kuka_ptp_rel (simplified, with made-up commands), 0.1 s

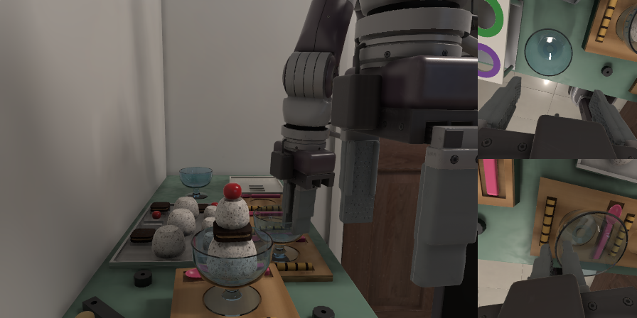R joints -56 58 25 61 -7 39 38, 340 198 80, 4 -8 -100, 39 -92 9, 17. L joints 46 27 32 94 1 27 -41, 326 463 174, 1 -1 -100, 10 -99 1, 94. Torso joints 808. Base. Camera 448 701 272, -3 -98 -18, -100 3 1

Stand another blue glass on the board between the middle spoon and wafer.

R: PTP_REL {A1 -0.01, A2 -1.65, A3 -0.02, A4 0.95, A5 0.10, A6 0.70, A7 -0.12}
